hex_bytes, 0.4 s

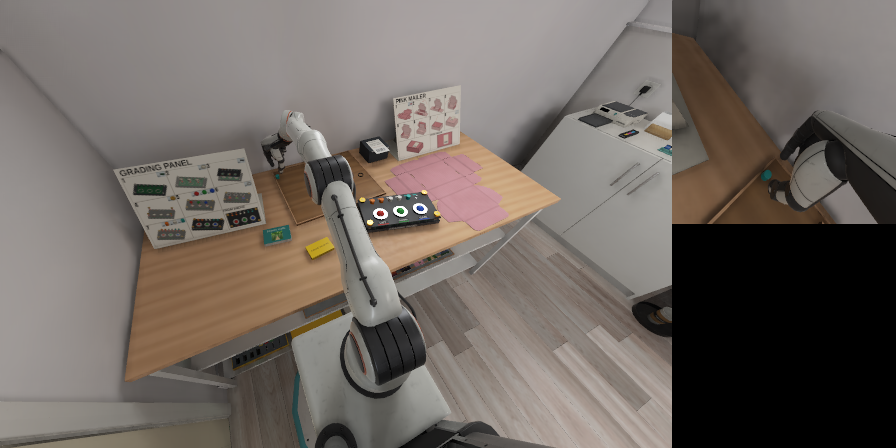R -281 655 873, -5 100 4, -73 -6 68, 24, tips 21 35 177, 22 98 178, 9 62 105, -14 57 94, -31 56 85. Base. Camera 731, 0 78 63, 100 0 0

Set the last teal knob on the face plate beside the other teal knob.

810810857800800800D3D800800800800800800800800800800800800800800800800800800
